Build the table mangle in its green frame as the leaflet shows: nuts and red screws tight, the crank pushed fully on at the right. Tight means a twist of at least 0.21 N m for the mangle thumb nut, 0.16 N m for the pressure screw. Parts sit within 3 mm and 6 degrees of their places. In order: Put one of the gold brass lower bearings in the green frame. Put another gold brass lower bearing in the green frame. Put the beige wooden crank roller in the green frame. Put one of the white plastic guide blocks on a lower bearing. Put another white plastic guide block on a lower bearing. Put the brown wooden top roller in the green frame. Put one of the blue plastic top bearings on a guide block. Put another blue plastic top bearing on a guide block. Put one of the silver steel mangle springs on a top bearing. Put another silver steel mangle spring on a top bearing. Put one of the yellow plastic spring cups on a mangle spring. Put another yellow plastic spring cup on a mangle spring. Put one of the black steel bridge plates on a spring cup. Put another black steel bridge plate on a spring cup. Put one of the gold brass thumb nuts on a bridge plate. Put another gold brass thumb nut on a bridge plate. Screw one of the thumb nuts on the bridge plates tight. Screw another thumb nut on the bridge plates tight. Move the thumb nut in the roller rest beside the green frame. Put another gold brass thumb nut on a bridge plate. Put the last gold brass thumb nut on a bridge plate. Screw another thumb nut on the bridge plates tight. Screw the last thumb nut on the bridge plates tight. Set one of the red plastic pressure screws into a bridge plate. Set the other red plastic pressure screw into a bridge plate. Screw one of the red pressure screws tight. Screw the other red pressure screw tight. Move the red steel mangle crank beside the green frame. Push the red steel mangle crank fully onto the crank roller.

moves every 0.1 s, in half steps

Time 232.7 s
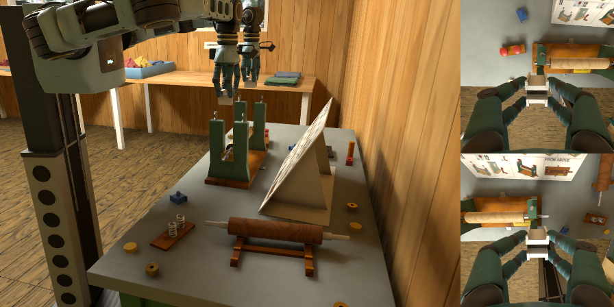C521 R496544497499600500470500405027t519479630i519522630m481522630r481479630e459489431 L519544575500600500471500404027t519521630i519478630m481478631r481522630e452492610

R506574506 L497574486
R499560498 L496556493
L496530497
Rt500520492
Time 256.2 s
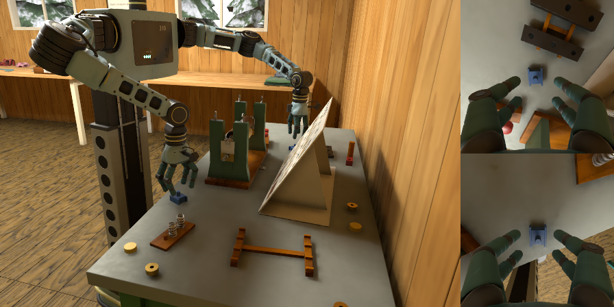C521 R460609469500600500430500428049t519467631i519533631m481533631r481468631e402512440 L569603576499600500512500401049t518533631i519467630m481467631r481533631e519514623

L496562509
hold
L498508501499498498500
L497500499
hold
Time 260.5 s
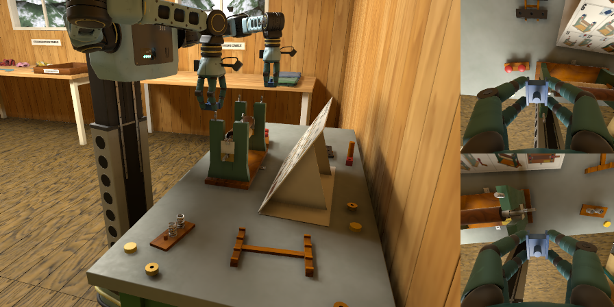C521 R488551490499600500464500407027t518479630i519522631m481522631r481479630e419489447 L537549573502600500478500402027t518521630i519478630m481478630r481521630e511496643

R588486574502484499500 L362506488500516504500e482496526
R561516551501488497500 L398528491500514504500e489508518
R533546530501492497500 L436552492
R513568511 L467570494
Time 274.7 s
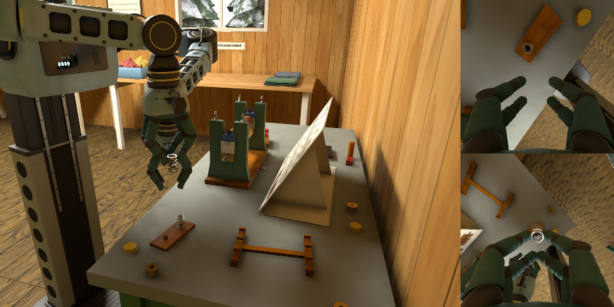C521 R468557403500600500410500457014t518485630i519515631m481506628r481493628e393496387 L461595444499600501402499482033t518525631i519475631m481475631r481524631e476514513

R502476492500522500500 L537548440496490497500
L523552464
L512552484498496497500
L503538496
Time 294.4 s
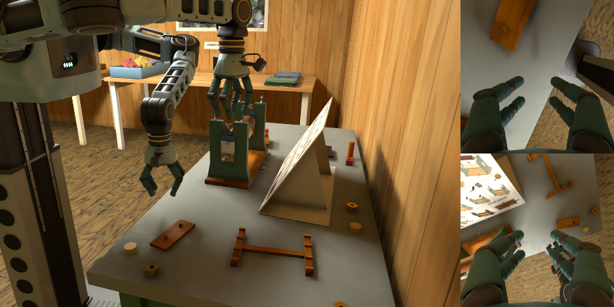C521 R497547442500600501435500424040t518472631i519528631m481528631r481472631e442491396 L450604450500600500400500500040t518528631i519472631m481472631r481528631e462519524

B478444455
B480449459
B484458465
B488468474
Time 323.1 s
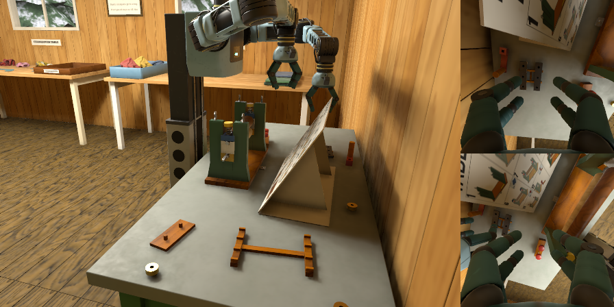C521 R548547549501600500401501487046t518469631i519531631m481531631r481469631e515486480 L586570556500600500401500516046t518531631i519469631m481469631r481530631e579502631

hold
hold
hold
hold
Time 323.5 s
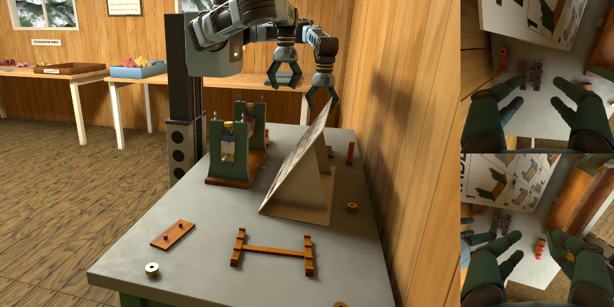C521 R548547549501600500401501487046t518469631i519531631m481531631r481469631e515486480 L586570556500600501401500516046t518531631i519469631m481469631r481530631e579502631

L507486508
L517478513500502500500
L535496526
L553530537500504500500
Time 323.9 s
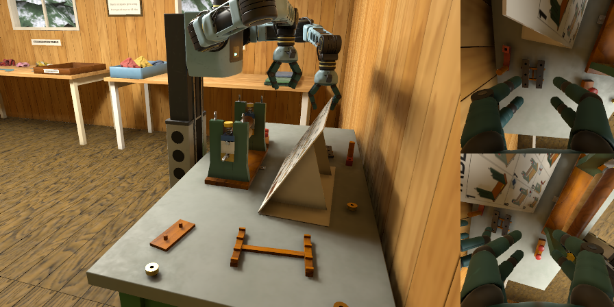C521 R548547549501600500401501487046t518469631i519531631m481531631r481469631e515486480 L588568557500600500401500517046t518531631i519469631m481469631r481530631e579501632

L563572543500506500500
L563600543500506500500
L550622536500506500500
L536634528499506498500
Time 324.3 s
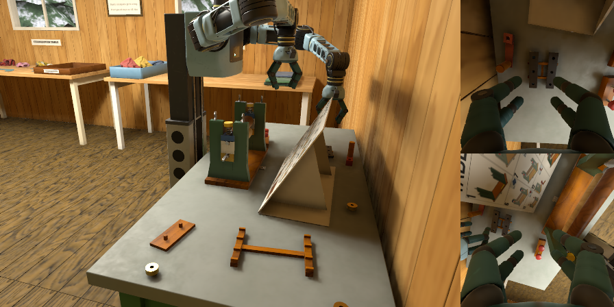C521 R548547549501600500401501487046t518469631i519531631m481531631r481469631e515486480 L600585564499600501402499521046t518531631i519469631m481469631r481530631e579508635

L520636516497508499500
L510632510
L504612507499504498500
L500590504
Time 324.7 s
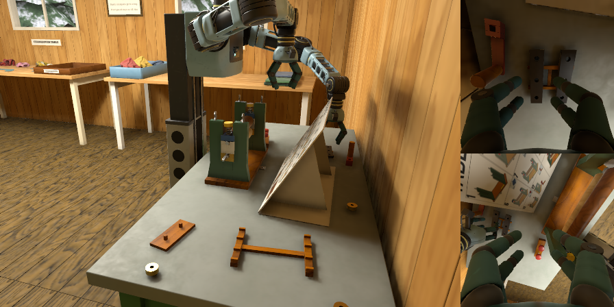C521 R548547549501600500401501487046t518469631i519531631m481531631r481469631e515486480 L602607566499600501403499524046t518531631i519469631m481469631r481530631e577520632

L498554501
hold
hold
hold
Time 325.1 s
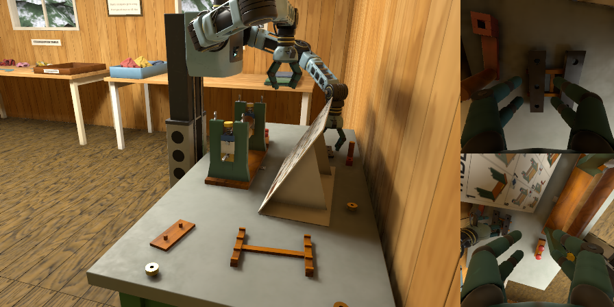C521 R548547549501600500401501487046t518469631i519531631m481531631r481469631e515486480 L602612566500600500403500524046t518531631i519469631m481469631r481530631e575524630

hold
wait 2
L497498504
L497496504
hold
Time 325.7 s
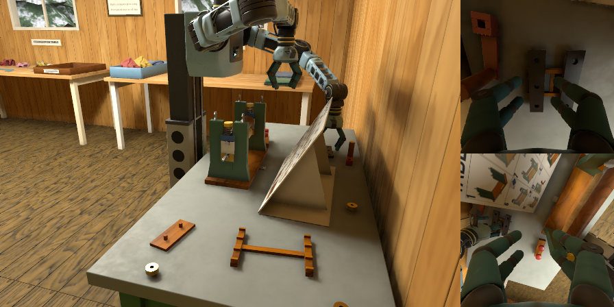C521 R548547549501600500401501487046t518469631i519531631m481531631r481469631e515486480 L602611566500600500403500524046t518531631i519469631m481469631r481530631e575524630

L497496504
hold
hold
hold
L500510500
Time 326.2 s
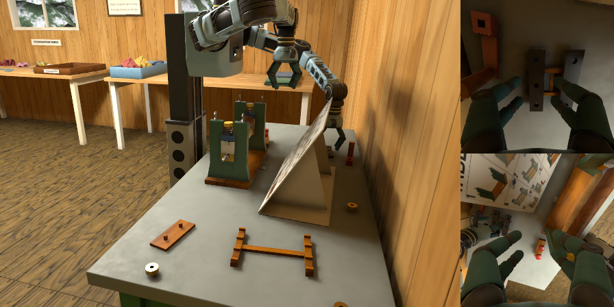C521 R548547549501600500401501487046t518469631i519531631m481531631r481469631e515486480 L602611566500600500403500524046t518531631i519469631m481469631r481530631e576524631

L501522497
L501528497
L497524499
L498514501
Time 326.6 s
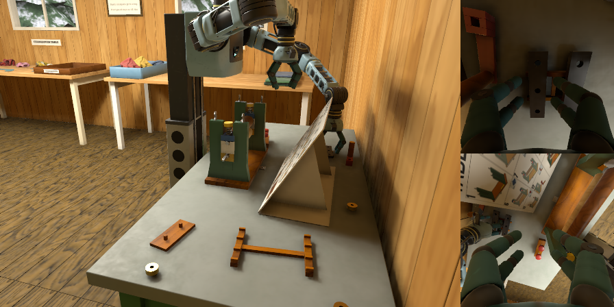C521 R548547549501600500401501487046t518469631i519531631m481531631r481469631e515486480 L602615566500600500403499524046t518531631i519469631m481469631r481530631e574526629

hold
hold
hold
Lt500494500i500506500m500505500r500495500
Lt500488500i500512500m500511500r500489500
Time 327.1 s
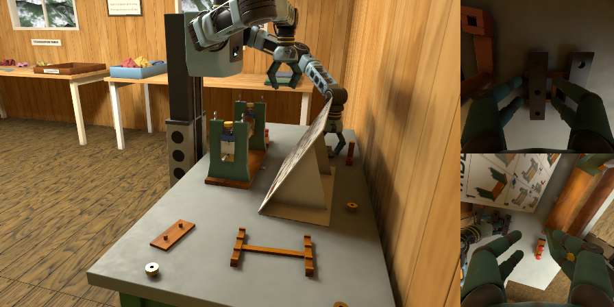C521 R548547549501600500401501487046t518469631i519531631m481531631r481469631e515486480 L602616566500600500403500524045t518531631i519470631m481470631r481530631e574527628

Li500512500m500511500
Lt500497500i500502500m500502500r500499500
Lt500492498i500513496m500513497r500487497
Lt500482493i500528487m500527488r500473488
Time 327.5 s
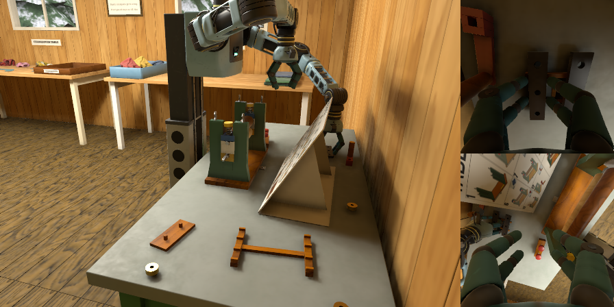C521 R548547549501600500401501487046t518469631i519531631m481531631r481469631e515486480 L602616566500600500403500524027t518522631i519478631m481478631r481522631e574527628

Lt500472487i500541476m500540477r500459477
Lt500472486i500540475m500539476r500459475
L497494504t500476489i500536479m500535480r500464480
L497472504497498499500t500478490i500534481m500533482r500466481
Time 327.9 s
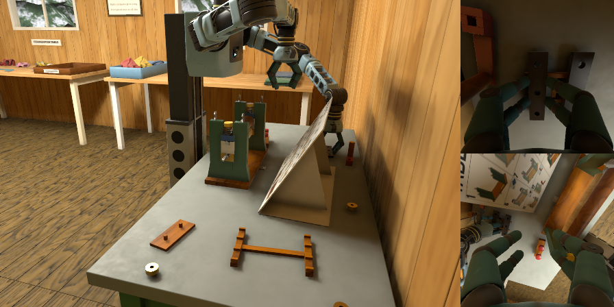C521 R548547549501600500401501487046t518469631i519531631m481531631r481469631e515486480 L602616566500600500403500524021t518519630i519481630m481481630r481519630e574527628

R502502503 L498444508497490499500
R519522513500504500500 L499414526498472501500m500534481
R540548526500508500500 L498394545500454500500
R566576539500512500500 L498384565501434502500
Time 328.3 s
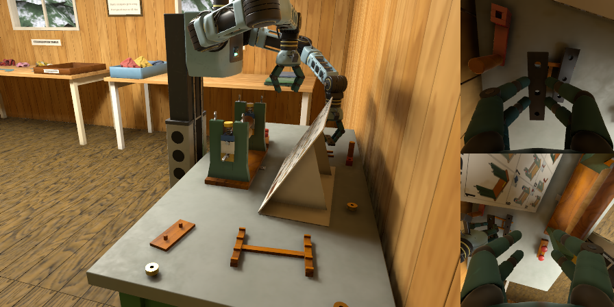C521 R552552551500600500401500490046t518469631i519531631m481531631r481469631e518487482 L602602570501600499400501507021t518519630i519481630m481481630r481519630e578520636

R584594547500518500500 L499380579501420502500
R593604551500520500500 L499380588501408502500e510428600
R594608553499524498500 L498380591501404502500
R590612550501524497500 L496382590501402502500
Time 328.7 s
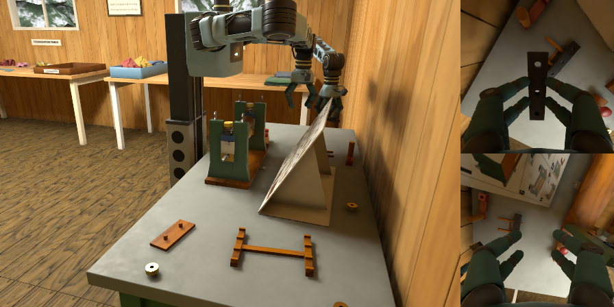C521 R568569559498600500400498502046t518469631i519531631m481531631r481469631e531494493 L602582584501600499410500456021t518519630i519481630m481481630r481519630e580508654

R587616548500526496500 L494382591502402503500
R583622545500524496500 L495382593502406503500
R578626541500524496500 L496384590502412503500
R565632534501522497500 L496396578501430502500
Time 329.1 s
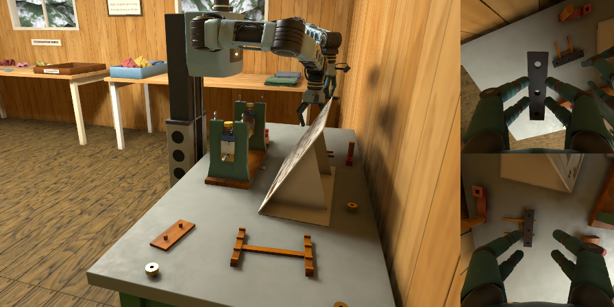C521 R582590567498600499401498516046t518469631i519531631m481531631r481469631e540507507 L602563600501600499445499416021t518519630i519481630m481481630r481519630e577499670

R552632528501520497500 L497416564501448502500
R532618516502514495500 L497446539501468502500
R514598508502508495500 L496472518
R503562501
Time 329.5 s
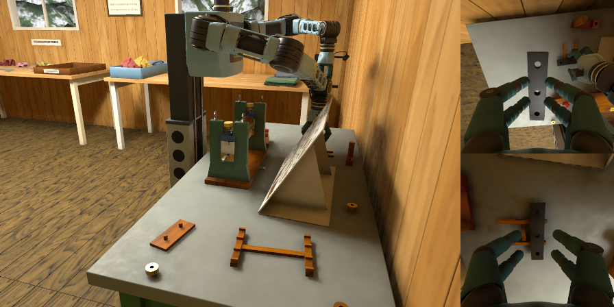C521 R588609570499600500403499523046t518469631i519531631m481531631r481469631e542520518 L601555606500600498461499408021t518519630i519481630m481481630r481519630e573495678

hold
L497496499503500501500
hold
hold
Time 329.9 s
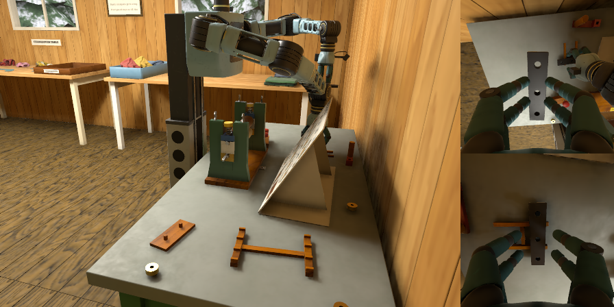C521 R588612570500600500403500524046t518469631i519531631m481531631r481469631e542522519 L602554606500600499462499408021t518519630i519481630m481481630r481519630e573495678

hold
hold
L496498497
R495496498 L495498496
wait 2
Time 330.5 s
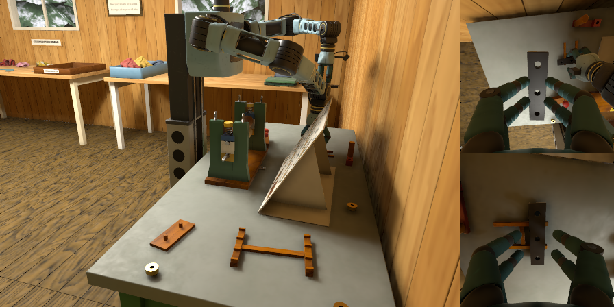C521 R588611570500600500403500524046t518469631i519531631m481531631r481469631e542522518 L601555606500600500462500408021t518519630i519481630m481481630r481519630e573495677

hold
R496510497
R496522497500502500500
R496528497
R496524497
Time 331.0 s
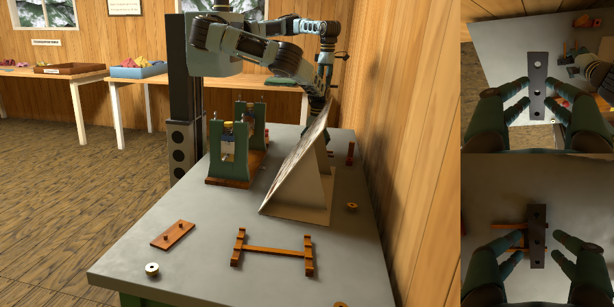C521 R588614570500600500403500524046t518469631i519531631m481531631r481469631e542523519 L601555606500600500462500408021t518519630i519481630m481481630r481519630e573495677

R496514497
hold
hold
hold
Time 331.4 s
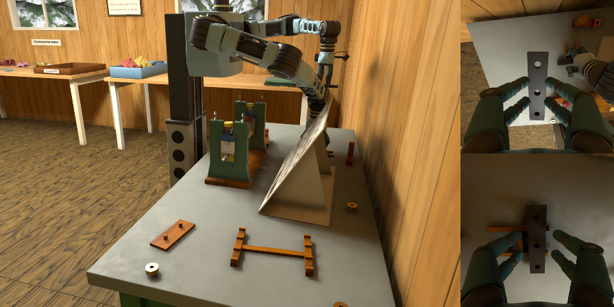C521 R587616570500600500403500524046t518469631i519531631m481531631r481469631e541524520 L601555606500600500462500408021t518519630i519481630m481481630r481519630e573495677

R499502498t501511500i500488500m500488500r500511500
R500502500499498498500
Rt500512500i500488500m500488500r500512500
Rt500506499i500491498m500491498r500509498
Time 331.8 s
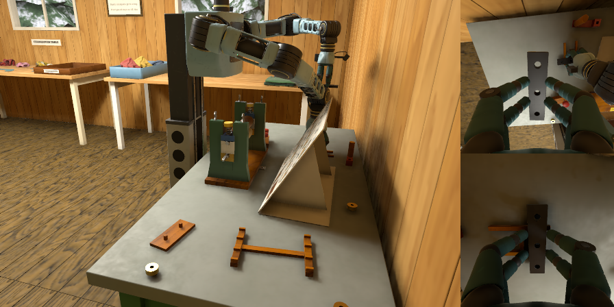C521 R588616570501600500403501524026t519479631i519521631m481521631r481478631e542524520 L601555606500600500462500408021t518519630i519481630m481481630r481519630e573495677

Rt500515494i500475489m500475489r500525490
Rt500522489i500465480m500466480r500534481
Rt500521490i500467482m500467482r500532483
Ri500467482m500467482
Rt500520491i500466481m500466481r500532483
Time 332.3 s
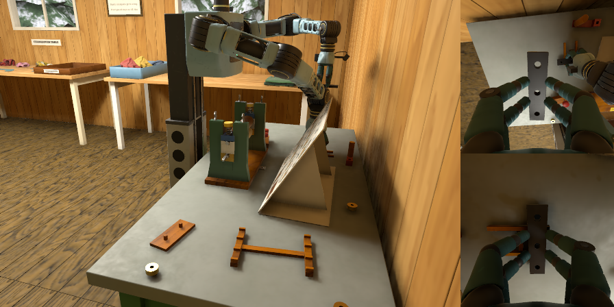C521 R588616570501600500403501524021t519482629i519519630m481519630r481481630e542525520 L601555606500600500462500408021t518519630i519481630m481481630r481519630e573495677

Rt500521490i500465480m500465480r500533482
hold
R497496499 Lt500478491i500535480m500534480r500465480
R497472499500498500500
R496438497500492500500e509458483
R494396497500474500500 Le501494497
R485366494500454500500
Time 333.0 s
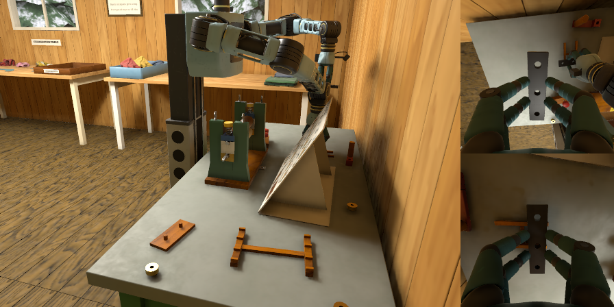C521 R588608570501600500402501519021t519482629i519519630m481519630r481481630e542519517 L602555606500600500462500408021t518519630i519482630m481481630r481519630e573495677

R474350490500432500500
R457348481498418501500
R434360468498408501500
R412376458499402503500
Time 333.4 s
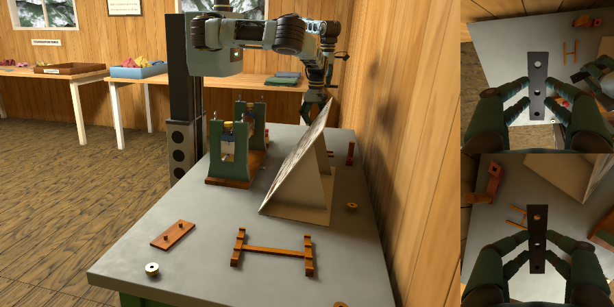C521 R582584567502600500403502476021t519482629i519519630m481519630r481481630e540504507 L601555606500600500462500408021t518519630i519482630m481481630r481519630e573494677

R402392436499400503500
R404402416499402503500
R425406395498406501500
R450410386497412502500
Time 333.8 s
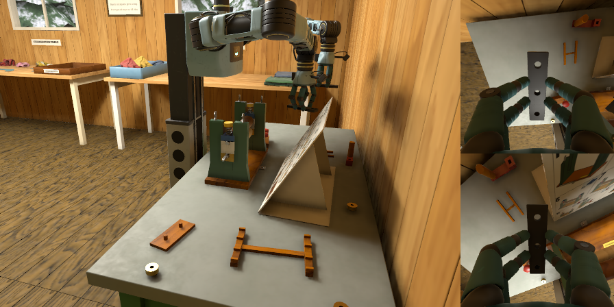C521 R568569557502600501426502432021t519482629i519519630m481519630r481481630e528494490 L601555606500600500462500408021t518519630i519482630m481481630r481519630e573494677

R475418390497428502500
R489434407497446504500
R496456440499468503500
R499478470499484503500
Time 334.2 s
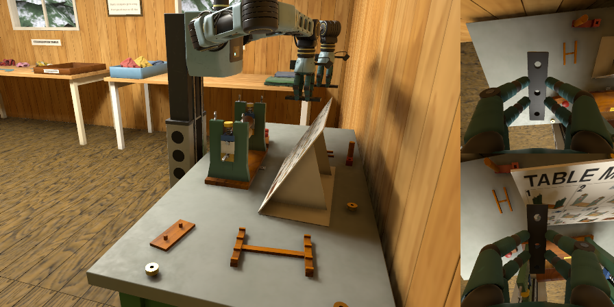C521 R564555538501600501460501408021t519482629i519519630m481519630r481481630e516491479 L601555606500600500462500408021t518519630i519482630m481481630r481519630e573494677

hold
hold
hold
hold
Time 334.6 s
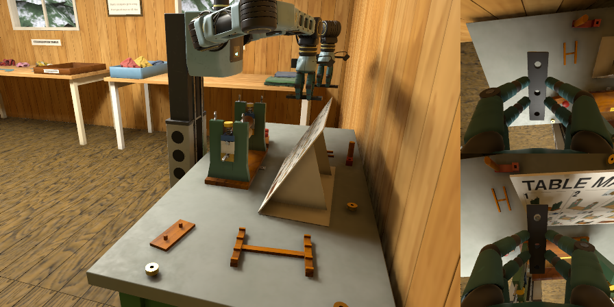C521 R565554537500600500463500407021t519482629i519519630m481519630r481481630e515491479 L601555606500600500462500408021t518519630i519482630m481481630r481519630e573494677

hold
hold
B496496502
B488490507
Rt500521491i500464479m500465479 B479483512
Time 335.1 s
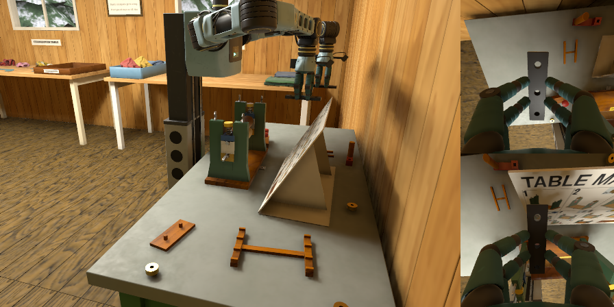C521 R563555537500600500464500407021t519482629i519519630m481519630r481481630e514491478 L599555606499600500463499407021t518519630i519482630m481481630r481519630e570494677

L489492497499500498500 B471477517
B463470520
B457465524
R496498497 B453461527
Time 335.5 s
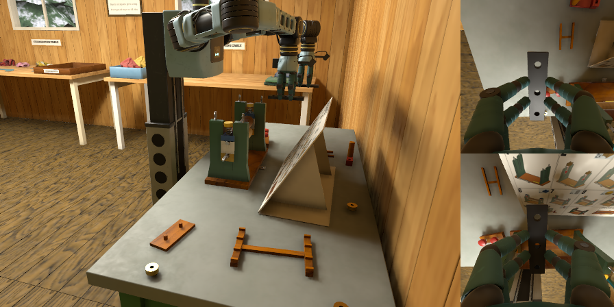C521 R546554534500600500470500405021t519482629i519519630m481519630r481481630e503491473 L577554606500600499469499405021t518519630i519482630m481481630r481519630e548494675

L496498497 B450458529
B448456530
B447456530
B448457529
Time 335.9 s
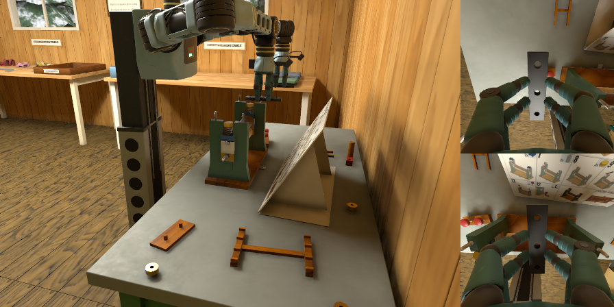C521 R525554529500600500478500402021t519482629i519519630m481519630r481481630e488491464 L550555603500600499477499403021t518519630i519482630m481481630r481519630e515494670

B451459528
B456463526
B461467522
Lt500479491i500534481 B467473518
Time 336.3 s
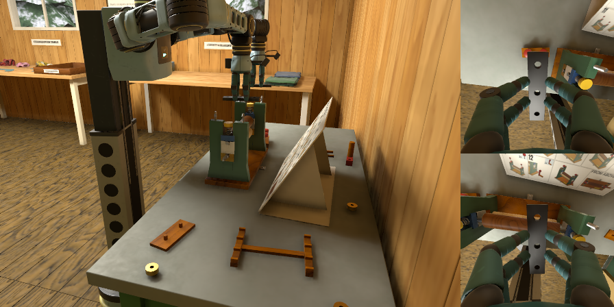C521 R507553524501600500486500401021t519482629i519519630m481519630r481481630e474491454 L527554599501600499484499401021t518519630i519482630m481481630r481519630e487494661

B475480514
B484487510
L497498504 B492494505
hold
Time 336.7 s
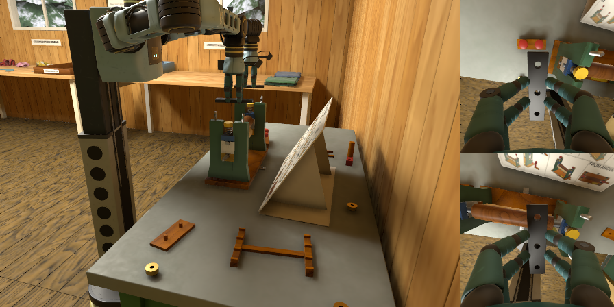C521 R502554521501600500488500401021t519482629i519519630m481519630r481481630e470491451 L520554597500600499487499401021t518519630i519482630m481481630r481519630e476494657

hold
hold
hold
hold
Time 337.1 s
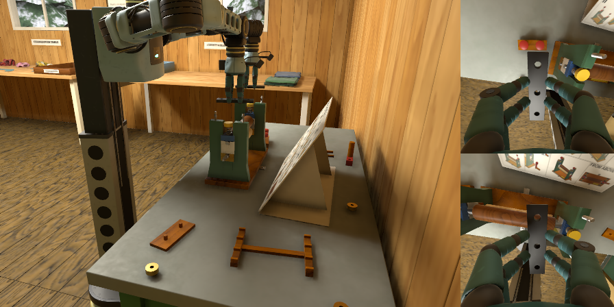C521 R503554521500600500488500401021t519482629i519519630m481519630r481481630e469491450 L521555597500600499487499401021t518519630i519482630m481481630r481519630e476494658

hold
hold
hold
hold
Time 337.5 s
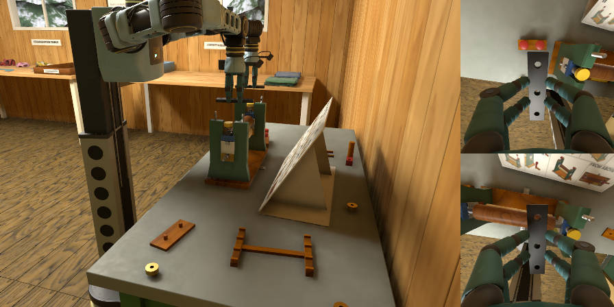C521 R503554521500600500488500401021t519482629i519519630m481519630r481481630e469491451 L521554597500600499487499401021t518519630i519482630m481481630r481519630e476494658

hold
R491490473500504500500 L495490471500504500500
R487482448500510500500 L494482441500508500500
R481476417500518500500 L494474404502516499500
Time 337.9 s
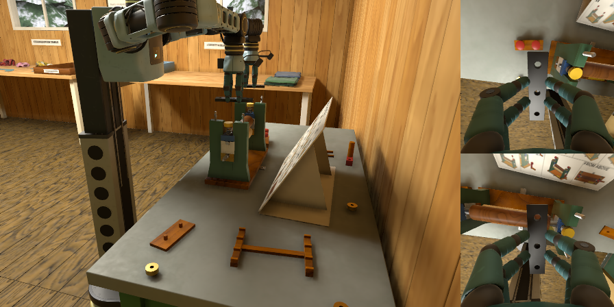C521 R502553518500600500486500401021t519482629i519519630m481519630r481481630e467491448 L521553594500600499485499401021t518519630i519482630m481481630r481519630e478494655

R475476399500522500500 L491472383502520499500
R475486402501522502500 L491480386502520499500
R480500420501518502500t500520492i500465479r500533483 L492496404500516500500
R486522451 L493520439499512498500
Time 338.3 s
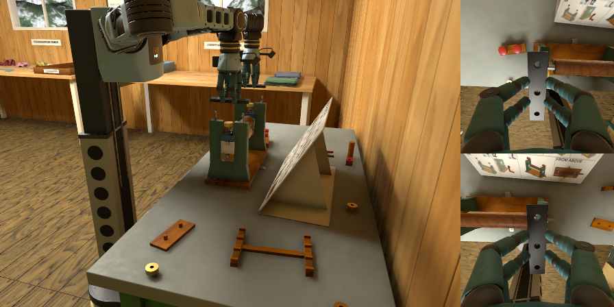C521 R499550502500600501474501403021t519481629i519519630m481519630r481481630e454494438 L520550575500600501474500403021t518519630i519482630m481481630r481519630e485492642

R493538476498506501500 L497536470499508498500
R495534491 L497534490
hold
hold
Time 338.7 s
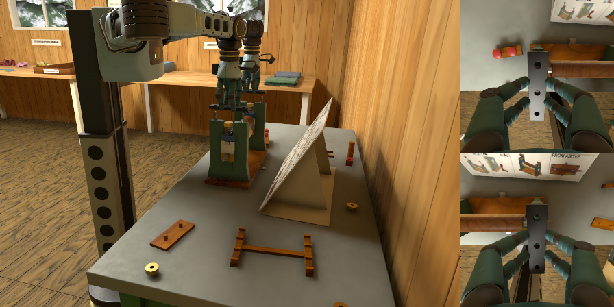C521 R498556500500600500471500404021t519481630i519519630m481518630r481481630e452496436 L520555572500600500471500404021t518519630i519482630m481481630r481519630e487494639

hold
hold
Ri500466480m500466480r500533483 L499500498
hold
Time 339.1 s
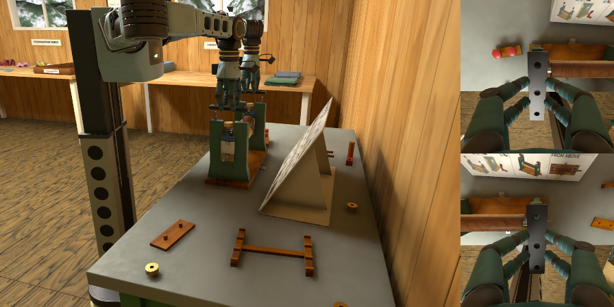C521 R498556499500600500471500404021t519481630i519519630m481518630r481481630e452496436 L520555572500600500471500404021t518519630i519482630m481481630r481519630e487494639

hold
R499502498
hold
hold
hold
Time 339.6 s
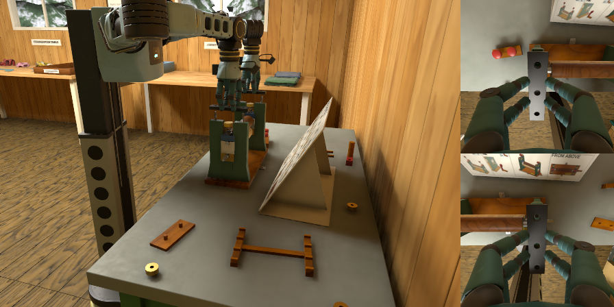C521 R498556500500600500471500404021t519481630i519519630m481518630r481481630e453496436 L520555572500600500471500404021t518519630i519482630m481481630r481519630e487494639

hold
R495504498 L498502497
R495508498 L500508496500498500500
R495514498 L501514497
R496518497 L499520498
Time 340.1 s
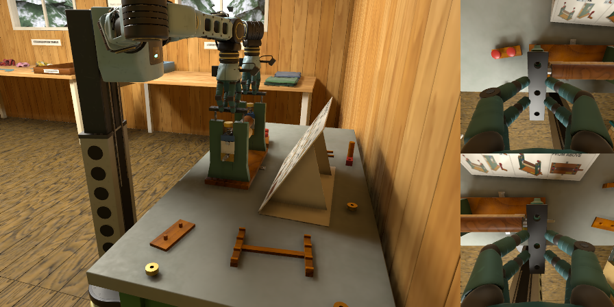C521 R498557500500600500471500404021t519481630i519519630m481518630r481481630e453496436 L520557571500600500472500404021t518519630i519482630m481481630r481519630e487495639

R496526497 L499526498
R496532497e513500507 L497532499e498508505
R498536497 L498536497
R499534498 L496534497
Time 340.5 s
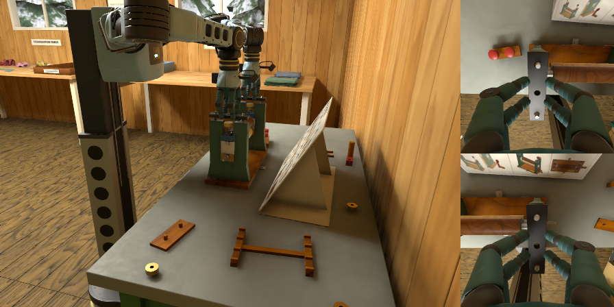C521 R498563500500600500471500404021t519481630i519519630m481518630r481481630e453497437 L520563572500600500472500404021t518519630i519482630m481481630r481519630e488496638

R499524498 L496524497
hold
R496504497
hold
hold
